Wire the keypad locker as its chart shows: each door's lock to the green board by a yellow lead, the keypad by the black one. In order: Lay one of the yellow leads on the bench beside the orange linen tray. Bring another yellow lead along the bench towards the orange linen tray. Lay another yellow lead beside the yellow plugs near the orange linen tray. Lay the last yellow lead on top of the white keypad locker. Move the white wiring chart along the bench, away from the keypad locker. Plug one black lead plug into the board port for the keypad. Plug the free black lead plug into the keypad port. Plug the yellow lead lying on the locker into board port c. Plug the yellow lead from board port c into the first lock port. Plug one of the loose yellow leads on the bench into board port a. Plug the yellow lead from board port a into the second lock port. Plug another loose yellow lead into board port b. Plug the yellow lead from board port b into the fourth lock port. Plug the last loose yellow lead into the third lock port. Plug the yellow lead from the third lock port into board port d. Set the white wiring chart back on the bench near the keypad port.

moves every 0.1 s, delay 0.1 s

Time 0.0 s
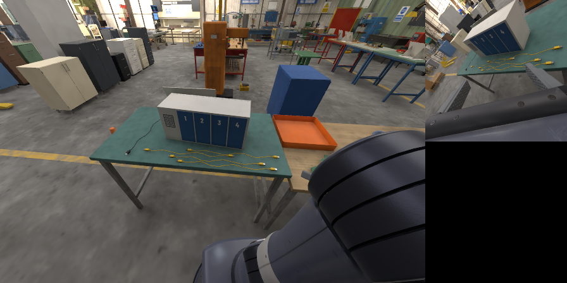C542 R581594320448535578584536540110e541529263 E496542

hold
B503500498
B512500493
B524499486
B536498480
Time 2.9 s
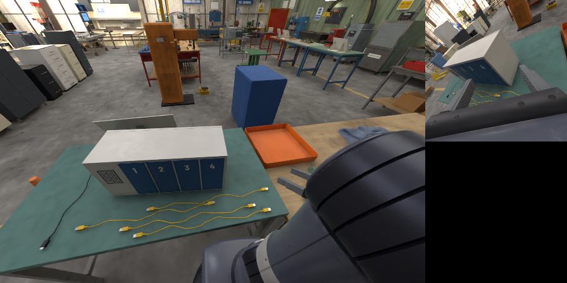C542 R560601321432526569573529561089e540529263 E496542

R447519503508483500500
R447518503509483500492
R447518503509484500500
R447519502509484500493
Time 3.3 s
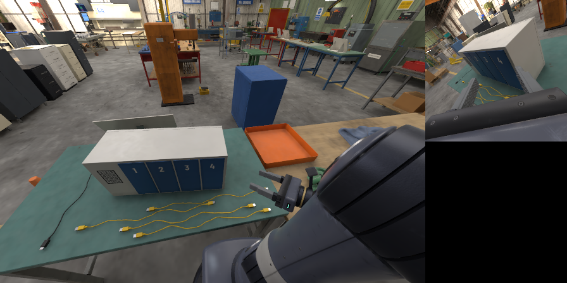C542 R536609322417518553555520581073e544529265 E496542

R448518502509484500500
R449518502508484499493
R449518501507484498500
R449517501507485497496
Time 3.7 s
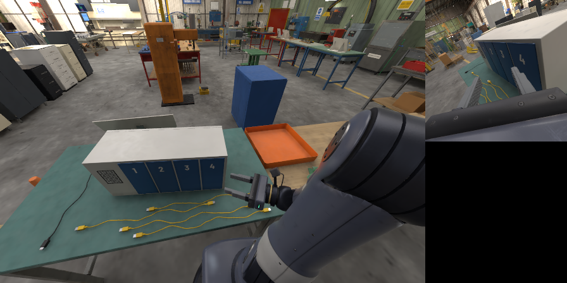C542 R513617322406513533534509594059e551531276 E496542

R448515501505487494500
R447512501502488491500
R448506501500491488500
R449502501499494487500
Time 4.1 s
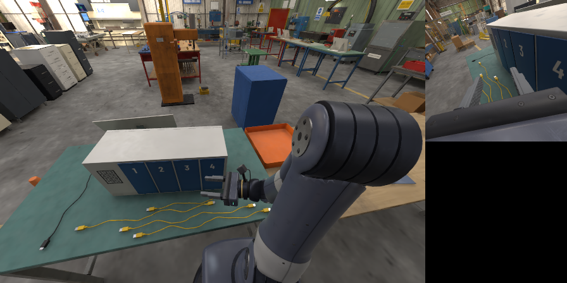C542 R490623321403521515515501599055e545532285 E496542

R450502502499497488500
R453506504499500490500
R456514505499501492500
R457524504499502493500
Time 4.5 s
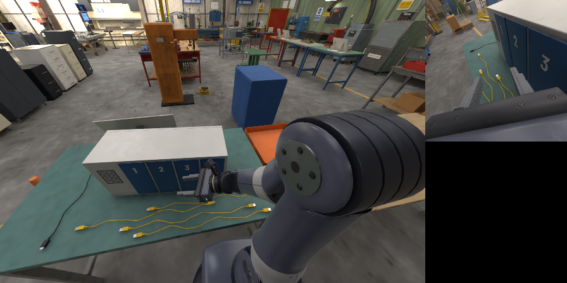C542 R469626322408537511511500599055e537530276 E496542

R460532505499503493500
R461537504499503493500
R462540504498503493500
R462541504498503493500
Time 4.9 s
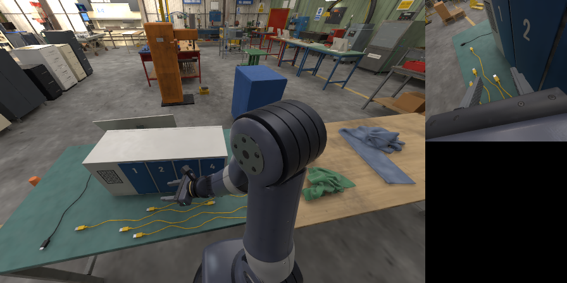C542 R451640322413547513514500599055e524534287 E496542

R464540503499502493500
R468539502499502494500
R474536502499502496500
R480533501500502497500
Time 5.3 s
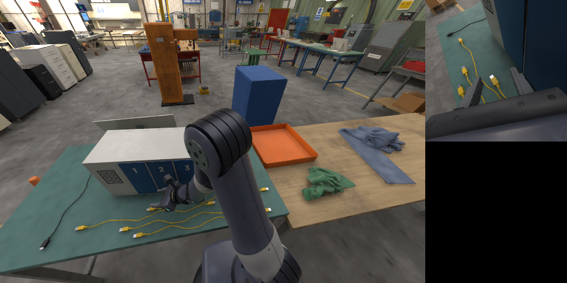C542 R437658323418556514517501599055e506543297 E496542

R487526501500501498500
R493519501
R498510501
R500503500
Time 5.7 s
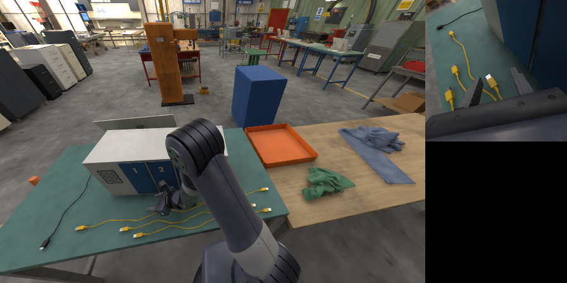C542 R431668323420558515518500598055e495552302 E496542

hold
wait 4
R502498500
hold
hold
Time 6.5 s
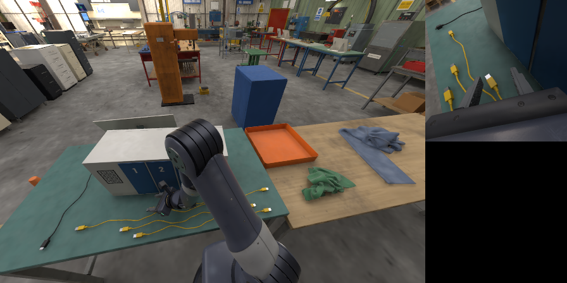C542 R431668323419557515518500598055e494552302 E496542

hold
R500500498500500500477
R500502497
R500504497
R499504496
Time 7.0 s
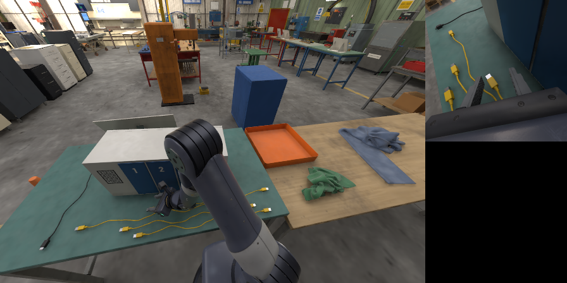C542 R431668323420558515518500598047e493553302 E496542

R499503496
R499503496
R499504496
R499504496
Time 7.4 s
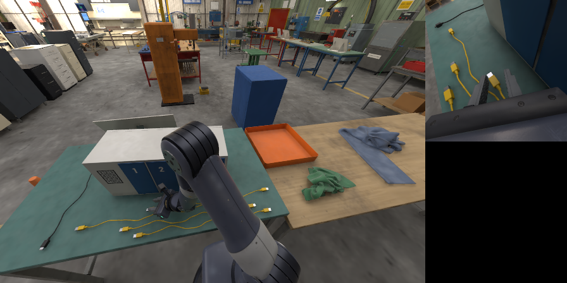C542 R430670321420558515518500598032e492554302 E496542

R499503497
R500503497
R500504498
R500505498
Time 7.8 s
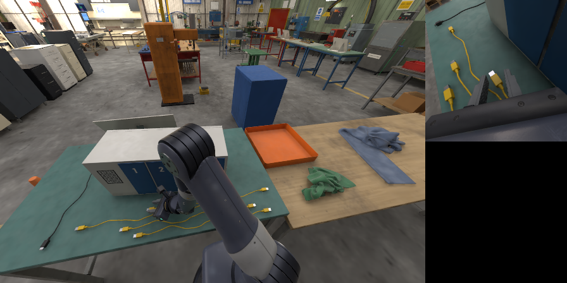C542 R430672320420558515518500598032e490555302 E496542

R500505498
R500505498
R500505499
R501505500
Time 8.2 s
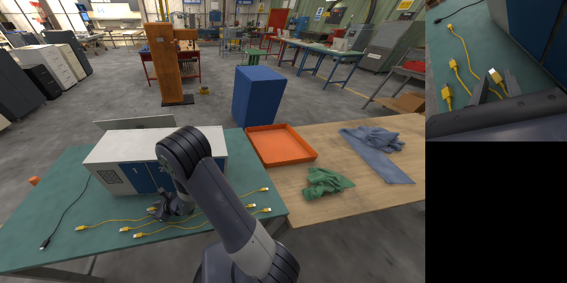C542 R429675319420558515518500598032e488558303 E496542

R501499500
hold
hold
hold
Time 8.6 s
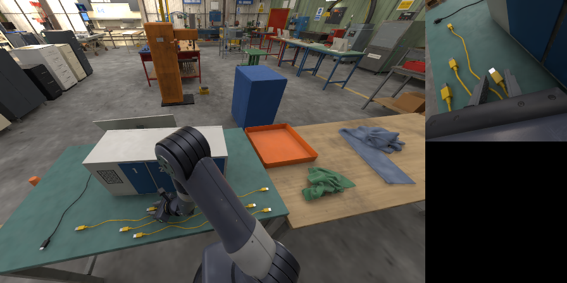C542 R429675319419557515518500598032e487558303 E496542

hold
hold
R501500500500500500467
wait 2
R501499500
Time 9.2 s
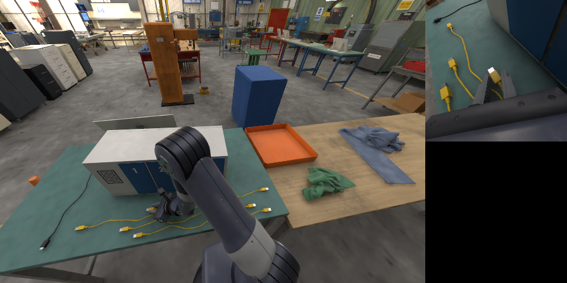C542 R429675319420558515518500598017e487558303 E496542

hold
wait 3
R502494499
R503488498
R505479496
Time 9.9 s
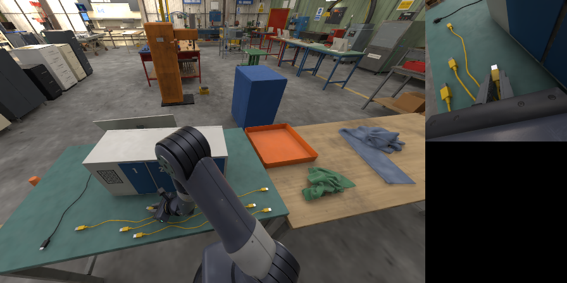C542 R429674319420558515518500598015e488557303 E496542

R507470495500499500500
R511461495
R516455495500498501500
R520453496500498501500
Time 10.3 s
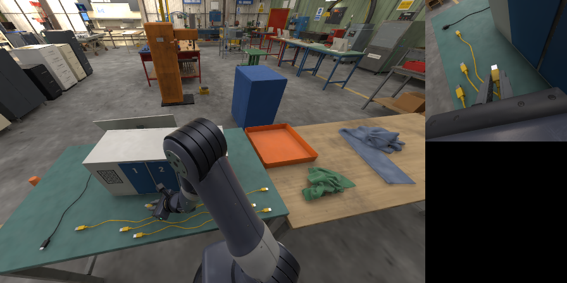C542 R432662317419558514517500598015e498547296 E496542

R523454498500498501500
R524457499500498500500
R524459501500498500500
R523460502500498501500
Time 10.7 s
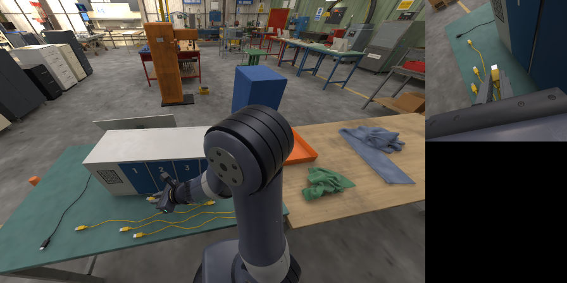C542 R441642317418557512514500599015e518534284 E496542

R524460504
R526461506501499501500
R527460508
R529459510500500502500
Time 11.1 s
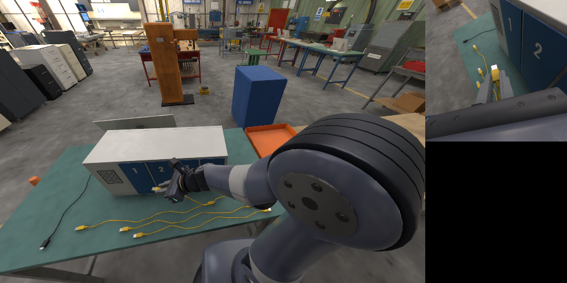C542 R452625319417555511513500599015e535529269 E496542

R531458511500501503500
R533458512500501503500
R533458513500501502500
R533458514500501502500
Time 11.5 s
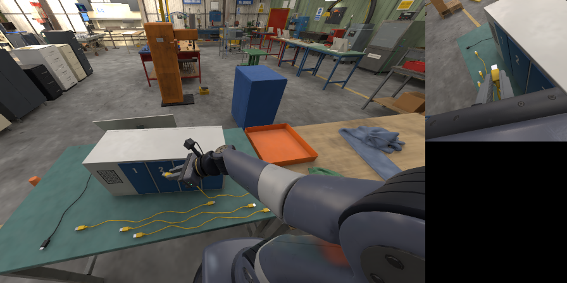C542 R465607324415552512514500599015e544530254 E496542

R533457513501501503500
R533458513501502503500
R534458514500503503500
R536460516500504502500
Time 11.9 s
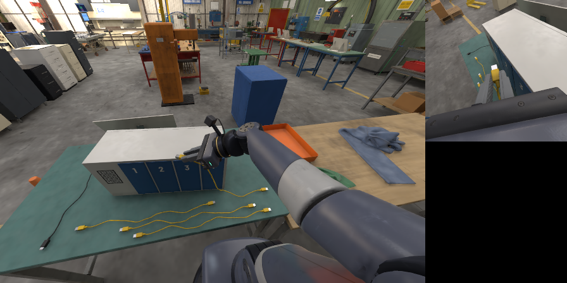C542 R479589330414549514516499599015e543531244 E496542

R537463517500506502500
R539466518500509502500
R541467519501510501500
R543468520501511500500
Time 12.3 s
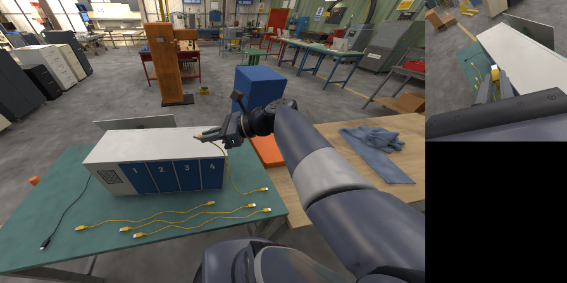C542 R495573337415547523526500597015e538532242 E496542

R543469521500512500500
R544469521500513501500
R544471521501513501500
R546473521501513501500
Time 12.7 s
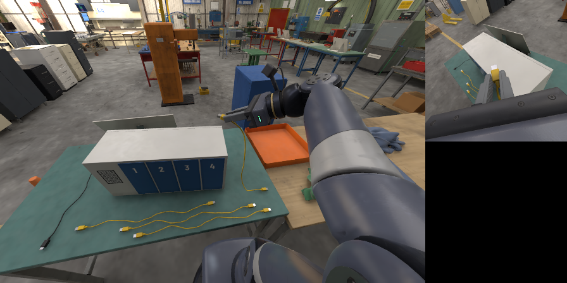C542 R514559346420547538543500590015e534531245 E496542

R547474521501514501500
R548476521501515501500
R550478521502515501500
R551480522502516502500
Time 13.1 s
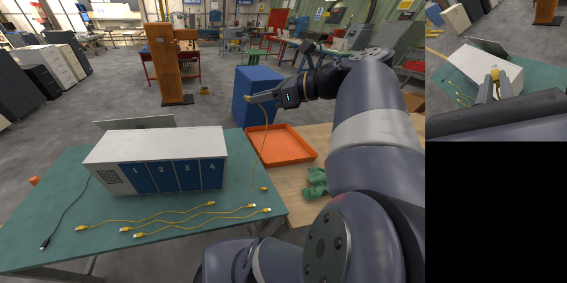C542 R534548355430546554561500579015e533530251 E496542

R552481521502516502500
R549482517502515501500
R546483513502515501500
R539486507502513501500
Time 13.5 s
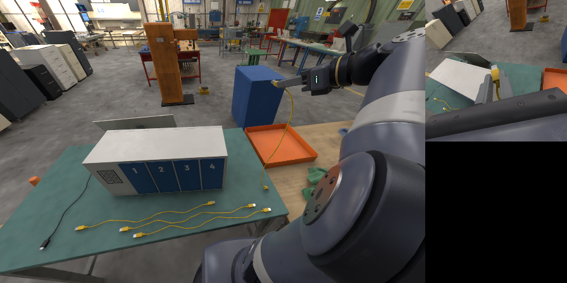C542 R555540364443544569577500564015e536529259 E496542

R530488500501510501500
R522490493501508501500
R516492488500506500500
R511494485500505500500
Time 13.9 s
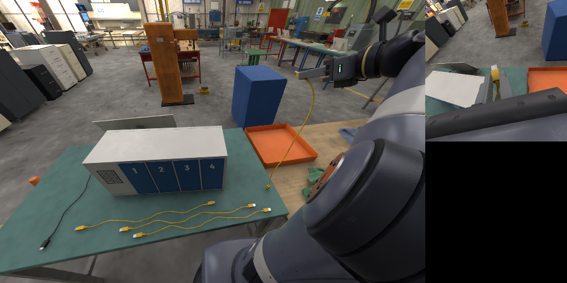C542 R569535364454542579586500550015e537529261 E496542

R509495483500505500500
R509495482500505500500
R509495483500504500500
R510495483500504500500
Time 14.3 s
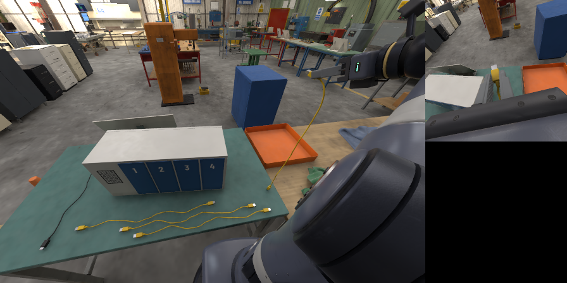C542 R574532358461542582590500543015e534529258 E496542

R509495483500504500500
R508497486500504500500
R506500490500504500500
R504503496500504500500
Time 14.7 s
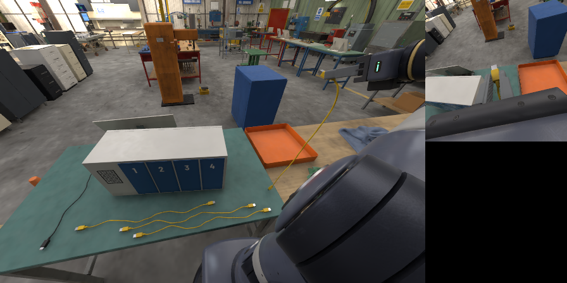C542 R578530351466541584593500538015e531530257 E496542

R502507502499504500500
R501511508499503500500
R499513511500502500500
R498512511500502500500
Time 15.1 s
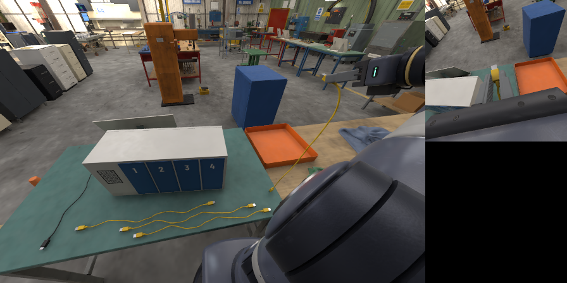C542 R579533351470542586595501533015e529530256 E496542

R498510509500502499500
R499507507
R499504505500501500500
R500502502
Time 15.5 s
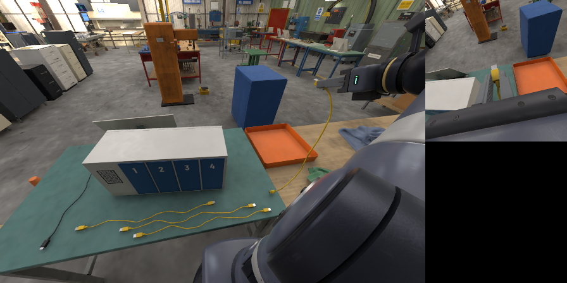C542 R578538355473542587595500530015e529530254 E496542

hold
hold
hold
hold
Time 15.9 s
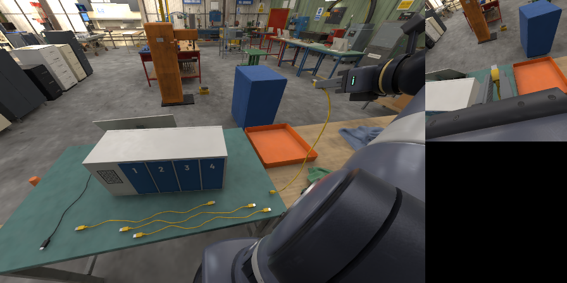C542 R578538355473542587595500530015e528530254 E496542

hold
R500501500
hold
hold
hold
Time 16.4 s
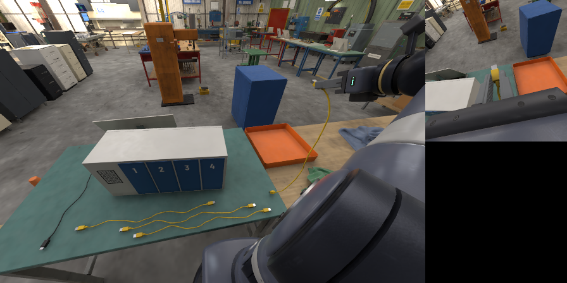C542 R578539355473542587595500530015e528530254 E496542

R500497501
R499494501
R499489501
R499484502
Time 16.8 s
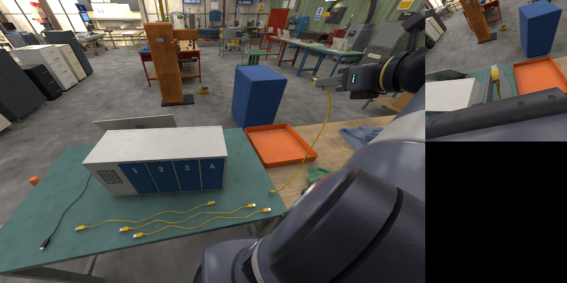C542 R577537356473542587595500530015e529530254 E496542

R498479502
R498477501
R499479499
R499483497
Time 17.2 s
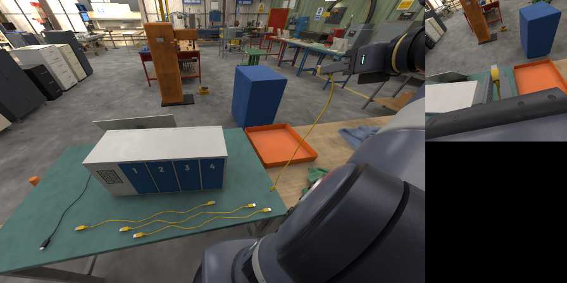C542 R576528356473542587595500530015e530530255 E496542

R500488493
R501493490
R502497488
R503499487
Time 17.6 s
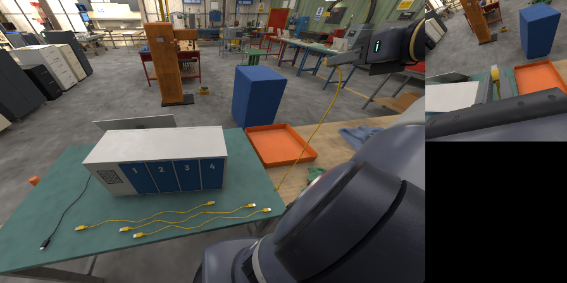C542 R577523353473542587595500530015e530530256 E496542

R503500487
R502501488
R501504490
R501507494
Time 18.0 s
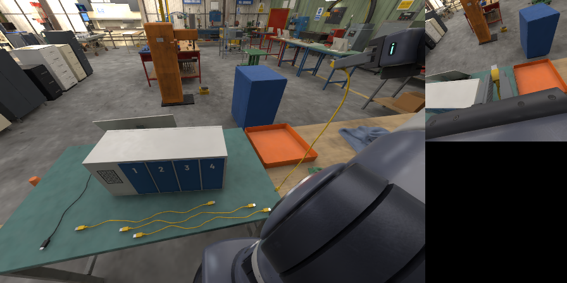C542 R578524347473542587595500530015e528530255 E496542

R501511500
R500514506
R498516513
R498517519499500500500
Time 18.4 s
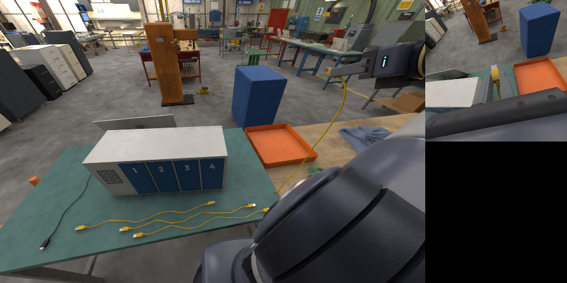C542 R578529348473542587595500530015e526530255 E496542

R498517525
R497517530499501499500
R496519534
R496519536499500500500
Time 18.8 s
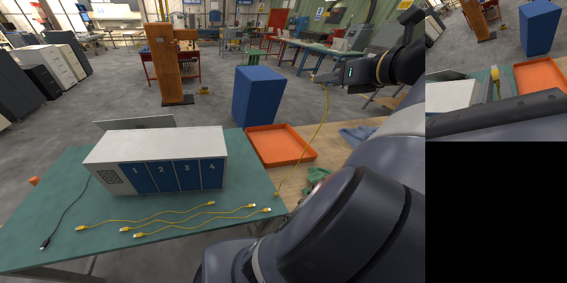C542 R576536360473543586596500529015e530530255 E496542

R497523539499500500500
R496525541499500500500
R495528543499500499500
R494530543498500499500
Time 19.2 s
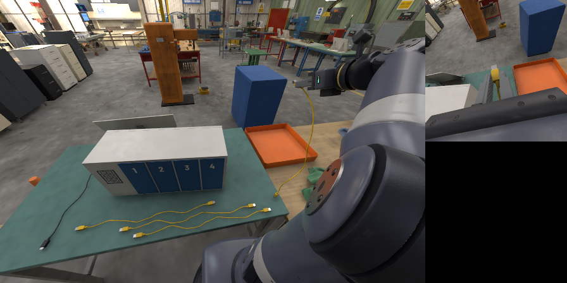C542 R573547377473545585595500530015e537529260 E496542

R493532543
R493533543499500500500
R492534542498500500500
R491534542498500499500
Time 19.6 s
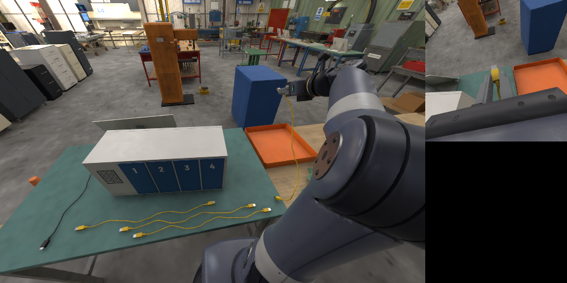C542 R570561396473548584595500530015e544530271 E496542

R491534541498501499500
R491534541
R491534540499500500500
R490535540498500499500
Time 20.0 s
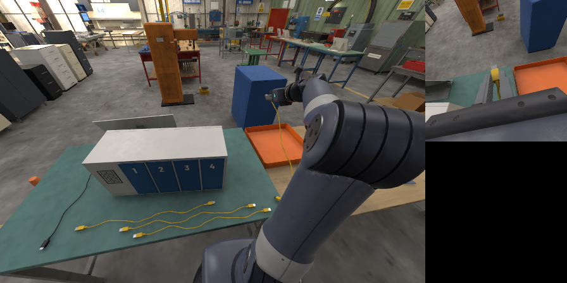C542 R565576414474551582596500530015e549532286 E496542

R490537538498500499500
R490539536499500500500
R491541533499500500500
R491542531499500500500
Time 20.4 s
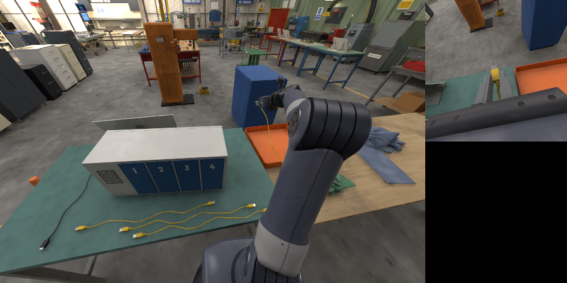C542 R560593430475553581595500530015e552539302 E496542

R490544530499500500500
R490544528499500499500
R490544527499501499500
R491545526499501500500
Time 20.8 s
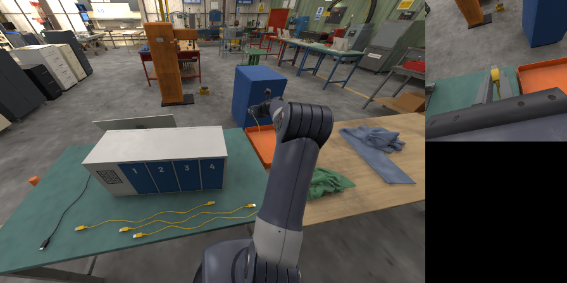C542 R555612443475556579595500530015e553549317 E496542

R490546525499500500500
R490546524499500500500
R489547522499501500500
R489548519500502500500
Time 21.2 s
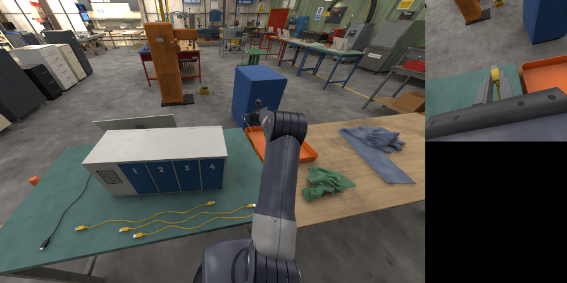C542 R550633454476557578596500529015e552562331 E496542

R490549517
R490548515501502500500
R491546514500502500500
R492542512500502500500
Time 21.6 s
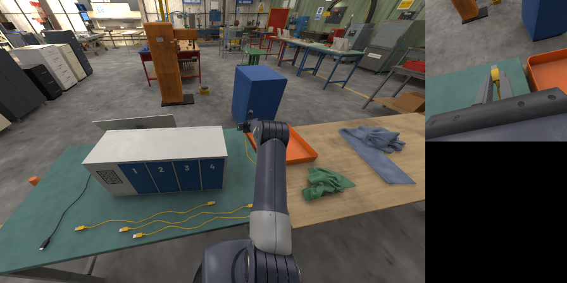C542 R545655462478557579596500527015e551577342 E496542

R494537511
R495532509
R497525507500501500500
R499517505
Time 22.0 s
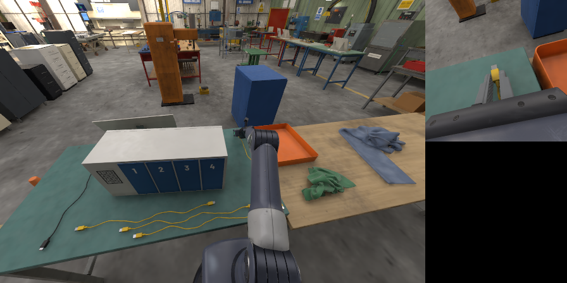C542 R542671467479558579597500525015e549591348 E496542

R500510503
R500506501
R499502500
hold
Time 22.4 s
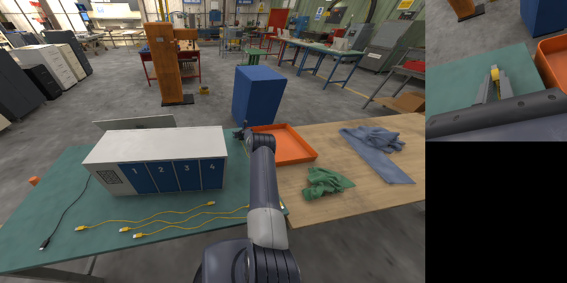C542 R542675468480557579597500525015e549596350 E496542

hold
hold
R500500499500500500512
hold
hold
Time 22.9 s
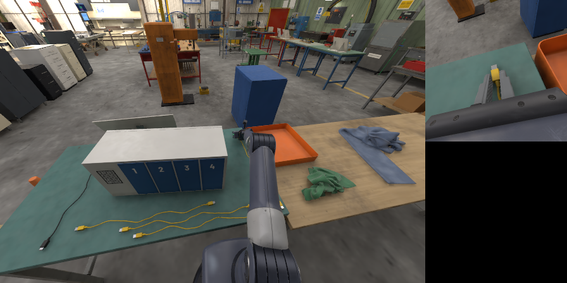C542 R542675468480557579597500525021e548597350 E496542

R500499499
R500497499
R501495498
R501490496
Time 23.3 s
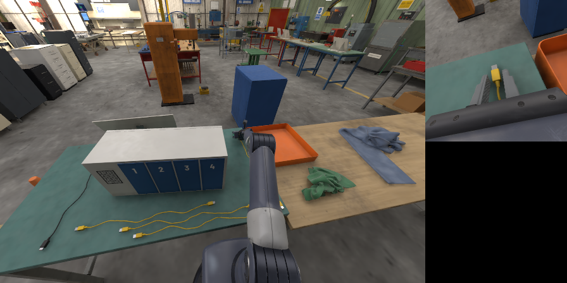C542 R542675468480557579597500525027e548596350 E496542

R501485495
R501481492500499500500
R502480487500498500500
R502481481500497500503
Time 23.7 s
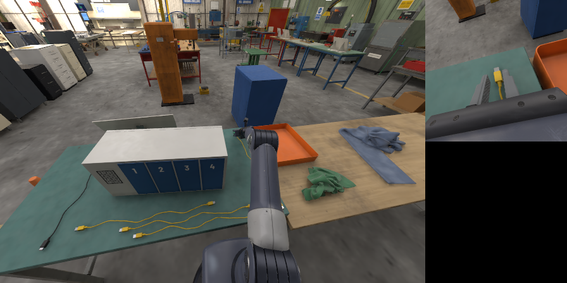C542 R542668466479557579597500526027e549591348 E496542

R501484475500496500500
R500487467500495500504
R501489460499493500500
R501490455499492500503
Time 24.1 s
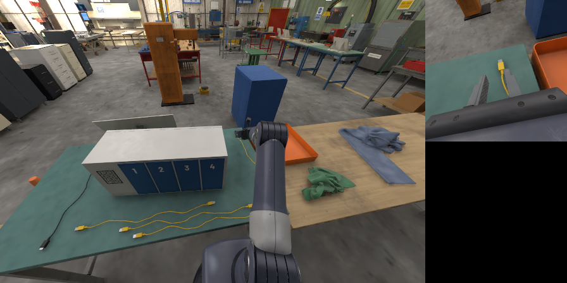C542 R543662454474558578595500532033e550578343 E496542

R501491450500491500500
R501490446500490500505
R501489445500490500500
R501489444500490500504
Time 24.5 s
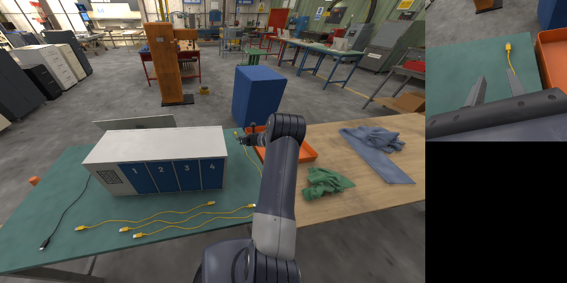C542 R545658432465558573590500544041e554565333 E496542

R501490444500490500500
R501490443500489501504
R500490443500489501500
R499490444499489500504
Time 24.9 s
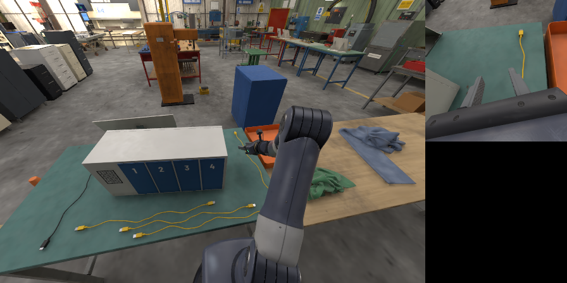C542 R546654409454557568583499556049e558553322 E496542

R496491444499489500500
R492493445500488500500
R487495446500486500500
R481497446499484500500
